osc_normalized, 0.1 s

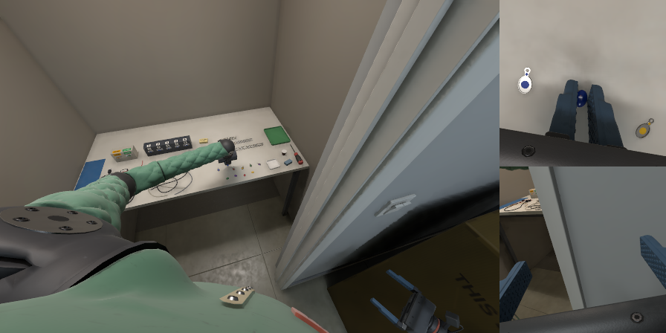R 388 -351 161, 44 90 -7, 90 -43 6, 110. L 793 452 43, 27 21 -94, 62 -79 0, 12. Camera 130 31 893, 61 25 -75, 37 -93 0

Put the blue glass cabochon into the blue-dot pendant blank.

[0.000, 0.000, 0.000, 0.000, 0.000, 0.000, -1.00, -0.043, 0.039, -0.014, 0.000, 0.000, 0.000, 0.83]
